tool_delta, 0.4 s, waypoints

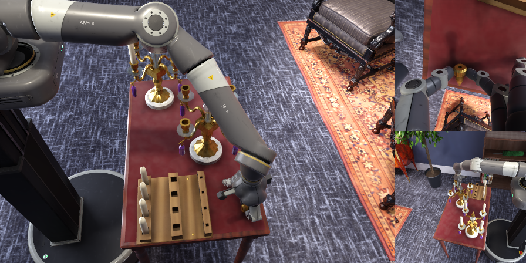R 177 891 414, 6 100 -1, -30 3 95, 20, tips 0 -24 175, 30 107 171, 0 20 177, -30 104 172. Base. Camera 917, 2 78 63, 100 -2 0

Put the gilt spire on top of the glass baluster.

R499498460498501452485t500505498i500500499m500493497r500490504 B500500500
